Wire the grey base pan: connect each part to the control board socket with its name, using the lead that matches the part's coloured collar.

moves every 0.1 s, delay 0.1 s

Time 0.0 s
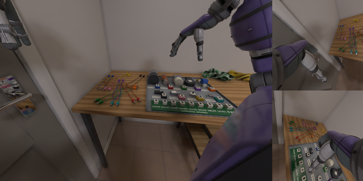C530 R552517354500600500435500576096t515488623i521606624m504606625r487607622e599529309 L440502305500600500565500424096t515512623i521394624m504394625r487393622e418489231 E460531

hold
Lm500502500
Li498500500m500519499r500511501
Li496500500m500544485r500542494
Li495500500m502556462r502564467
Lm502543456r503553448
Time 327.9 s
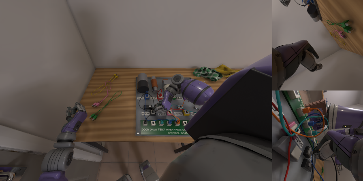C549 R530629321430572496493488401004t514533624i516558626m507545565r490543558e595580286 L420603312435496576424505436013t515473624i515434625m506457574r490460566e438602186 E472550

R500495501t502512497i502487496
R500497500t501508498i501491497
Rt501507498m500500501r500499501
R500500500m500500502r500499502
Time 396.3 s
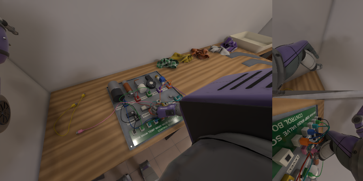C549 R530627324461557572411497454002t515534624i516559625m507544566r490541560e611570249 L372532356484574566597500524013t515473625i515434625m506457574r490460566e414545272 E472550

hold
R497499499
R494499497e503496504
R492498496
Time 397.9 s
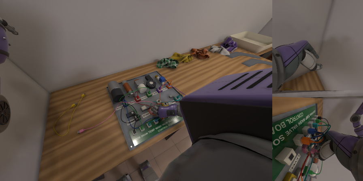C549 R531627324460555573410494456002t515534624i516559625m507544566r490541560e609572245 L372532356484574566597500524013t515473625i515434625m506457574r490460566e414545272 E472550

R493500496
R490500495
R489500495
R490500495
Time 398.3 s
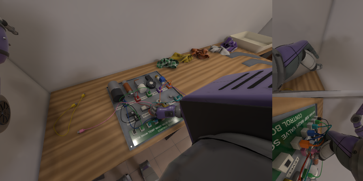C549 R528627323460555573410494456002t514534624i516559625m507544566r490541560e609572246 L372532356484574566597500524013t515473625i515434625m506457574r490460566e414545272 E472550

R491501496
R494500498e501499505
Re501499503
R503499501
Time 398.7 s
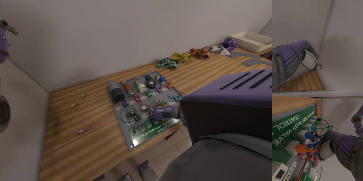C549 R525627321460555573410494456002t514534624i516559625m507544566r490541560e609572247 L372532356484574566597500524013t515473625i515434625m506457574r490460566e414545272 E472550

R507498503
R509497504
R508498504
R505499503
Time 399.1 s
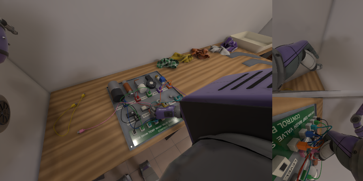C549 R527626322460555573410494456002t515534624i516559625m507544566r490541560e610572246 L372532356484574566597500524013t515473625i515434625m506457574r490460566e414545272 E472550

hold
hold
hold
R502502501498502504500
R503504501496504507500
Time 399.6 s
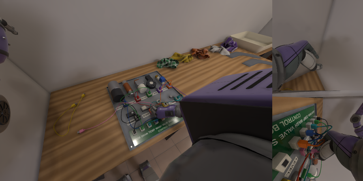C549 R528626323460555573410494456002t515534624i516559625m507544566r490541560e610571246 L372532356484574566597500524013t515473625i515434625m506457574r490460566e414545272 E472550

R499503499497503506500
R492501496e499502499
R489501495e502498505
R489501494e501499504
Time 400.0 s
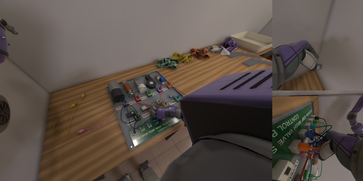C549 R527627322459555573410486460002t514534624i516559625m507544566r490541560e607575243 L372532355484574566597500524013t515473625i515434625m506457574r490460566e414545272 E472550

R489500495e501500501
R490501495499500500500e500501503 L500503500500500500500
R494499497
R498499499
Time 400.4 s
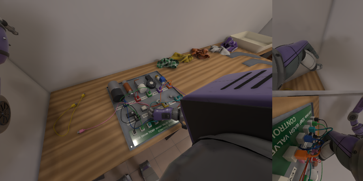C549 R523627320459556572410486460003t515534624i516559625m507544566r490541560e607575244 L372532356484573566597500524013t515473625i515434625m506457574r490460566e414545272 E472550

R505499502
R510497506
R514497507
R514499507
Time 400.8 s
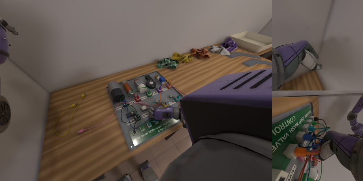C549 R525626322459556572410486460003t515534624i516559625m507544566r490541560e608574244 L372532356484573566597500524013t515473625i515434625m506457574r490460566e414545272 E472550

R509500504
hold
hold
hold
R500501501495502500500
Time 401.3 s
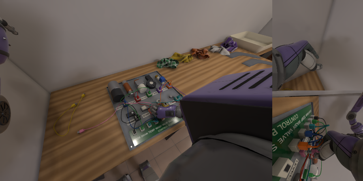C549 R528626323459556572410486460003t515534624i516559625m507544566r490541560e608574243 L372532356484573566597500524013t515473625i515434625m506457574r490460566e414545272 E472550

R500502501491504500500
R500503501
R500504500498502500500
R500504500
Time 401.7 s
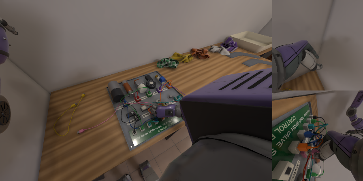C549 R528627323462561569408483464003t515534624i516559625m507544566r490541560e609572246 L372532356484573566597500524013t515473625i515434625m506457574r490460566e414545272 E472550

R500503500500502500500
R500502500
hold
hold
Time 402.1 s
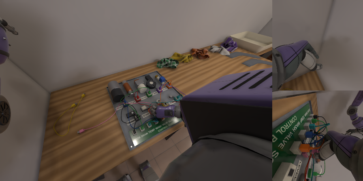C549 R528628323463561570408483466003t514534624i516559625m507544566r490541560e609573245 L372532356484573566597500524013t515473625i515434625m506457574r490460566e414545272 E472550

R500501500e502498502
R500502500
R500503500t501506499i500494498
Rt502507499i501493498m500501499r500501499
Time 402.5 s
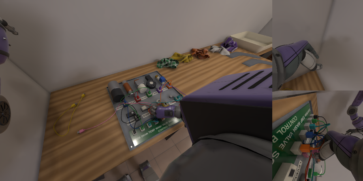C549 R528628323463561570407483466002t514534624i516559625m507544566r490541560e609572246 L372532356484574566597500524013t515473625i515434625m506457574r490460566e414545272 E472550

Rt502508498i501492497m500501498r500501498
R500502501t503509497i502491497
Rt503510497i502489497m500501498r500501498
Rt503511497r500501498
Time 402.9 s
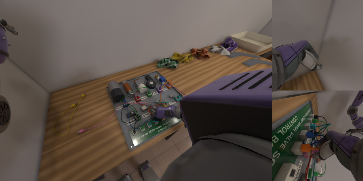C549 R528629323463561570407483466002t513535624i516559625m507545565r490542558e609573246 L372532356484573566597500524013t515473625i515434625m506457574r490460566e414545272 E472550

R500500500m500500498
R501496500500499500500
R501492501500498500500
R500493501t502509497
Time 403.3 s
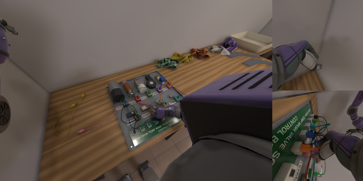C549 R529628323463562570408483466002t514535624i517559626m507545563r490543556e609572246 L372532355484573566597500524013t515473625i515434625m506457574r490460566e414545272 E472550

Rt501506499i500493498
Rt501505499i500494498m499500502r500499501
Rm499500503r500499502
hold
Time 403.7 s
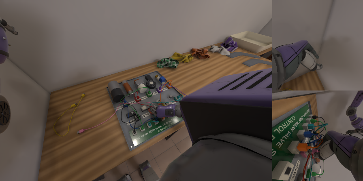C549 R529627323462562569408483465003t514534624i516559626m507545563r490543556e610571246 L372532355484573566597500524013t515473625i515434625m506457574r490460566e414545272 E472550

Rm500499502r500499502
R500501499500502499500
R500502499500503499500
R500503499
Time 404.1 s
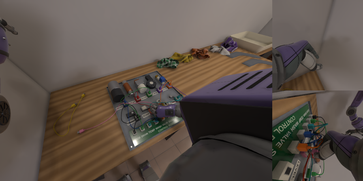C549 R529627323463562570408483466002t514534624i516559625m506544566r490542559e610571246 L372532355484573566597500524013t515473625i515434625m506457574r490460566e414545272 E472550

R500504500
R500505500500501500500
R500504500500502500500
hold
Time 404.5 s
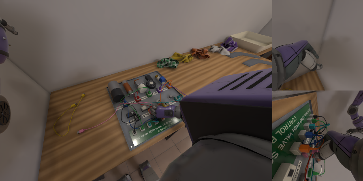C549 R529628323465562570407484468002t514534624i516559625m506544566r490542559e610572246 L372532355484573566597500524013t515473625i515434625m506457574r490460566e414545272 E472550

Rt502507498i501493498
Rt502508498i501492498
Rt502509497i501491497m500501499r500501499
R500502500500501500500t502513496i502487496m500501498r500501498
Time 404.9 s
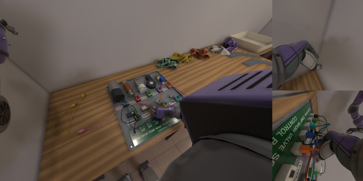C549 R529629323466562571406484469002t514535624i516559626m506544566r490542559e609572245 L372532356484573566597500524013t515473625i515434625m506457574r490460566e414545272 E472550

R500503500500502500500t503516495i503484494
R500505500499504500500m500501498r500501498
R501506500499505500500i503484494
R502507500500504499500
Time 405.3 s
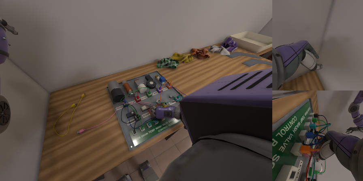C549 R529629323468562572406483472001t513536624i516559626m506545564r490543557e609572245 L372532356484573566597500524013t515473625i515434625m506457574r490460566e414545272 E472550

R502508501
R502507501500501500500
R502506501
hold
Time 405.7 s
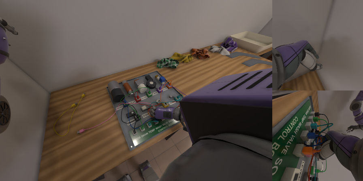C549 R529630323470562573405484475001t512536624i516559626m506545563r490543556e609573244 L372532356484573566597500524013t515473625i515434625m506457574r490460566e414545272 E472550

hold
R500502501t506517494i503480492
R499499501t506521492i504477490
Rt505515495i502483494m500500502r500499502
